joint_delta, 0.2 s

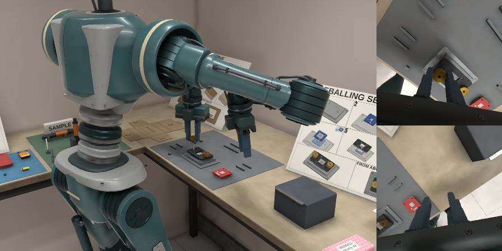R joints 51 73 -73 142 -120 89 106, 285 -267 132, 10 -9 -99, -60 -80 1, 33. L joints 51 18 -75 103 -126 98 95, 368 21 69, 0 0 -100, 31 -95 0, 23. Torso joints 478. Base. Camera -632 -934 638, 67 65 -35, 69 -72 -2

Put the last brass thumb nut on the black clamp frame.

R500501500500500499500500 L485491490484482483512495 B500500500
